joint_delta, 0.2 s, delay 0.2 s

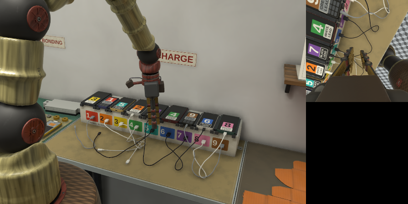R joints 18 13 36 90 -8 37 63, 563 -193 145, 3 -9 -100, -97 -26 0, 23. Torso joints 268. Base. Camera -448 -409 682, 89 20 -40, 23 -97 3

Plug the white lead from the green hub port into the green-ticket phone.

R477461519539508514871500
